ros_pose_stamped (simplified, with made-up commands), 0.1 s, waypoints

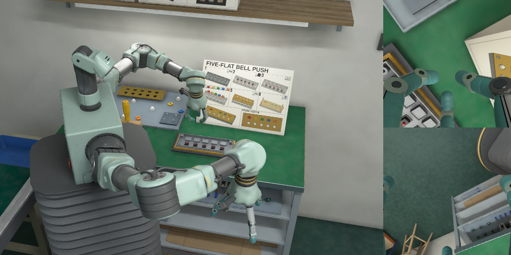R 383 -438 276, 0 0 -100, 0 100 0, 142, tips 0 -82 147, 71 41 147, -71 41 147. L 501 338 79, 10 18 -98, 47 86 21, 26, tips 0 21 146, 18 -10 146, -18 -11 146. Base. Camera -16 -1226 1254, 24 76 -60, 96 -30 0
right_pose: {position: {x: 0.3830, y: -0.4379, z: 0.2760}, orientation: {x: 0.000, y: -1.000, z: -0.001, w: 0.001}}
right_gripper: {position: 0.1421}
right_thumb: {thumb_x: 0.0000, thumb_y: -0.0818, thumb_z: 0.1467}
right_index: {index_x: 0.0707, index_y: 0.0408, index_z: 0.1467}
right_middle: {middle_x: -0.0707, middle_y: 0.0408, middle_z: 0.1467}
left_pose: {position: {x: 0.5007, y: 0.3376, z: 0.0794}, orientation: {x: 0.249, y: 0.963, z: 0.101, w: 0.027}}
left_gripper: {position: 0.0263}
left_thumb: {thumb_x: 0.0000, thumb_y: 0.0212, thumb_z: 0.1464}
left_index: {index_x: 0.0182, index_y: -0.0103, index_z: 0.1464}
left_middle: {middle_x: -0.0185, middle_y: -0.0107, middle_z: 0.1463}
base: {forward: 0.0000, left: 0.0000, turn_left: 0.000}

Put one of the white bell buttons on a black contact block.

right_pose: {position: {x: 0.3830, y: -0.4379, z: 0.2760}, orientation: {x: -0.001, y: -1.000, z: -0.001, w: 0.000}}
left_pose: {position: {x: 0.4856, y: 0.4575, z: 0.0794}, orientation: {x: 0.248, y: 0.964, z: 0.094, w: 0.024}}
left_gripper: {position: 0.0264}
left_thumb: {thumb_x: 0.0000, thumb_y: 0.0208, thumb_z: 0.1464}
left_index: {index_x: 0.0181, index_y: -0.0101, index_z: 0.1464}
left_middle: {middle_x: -0.0181, middle_y: -0.0106, middle_z: 0.1463}
base: {forward: 0.0001, left: 0.0001, turn_left: -0.001}
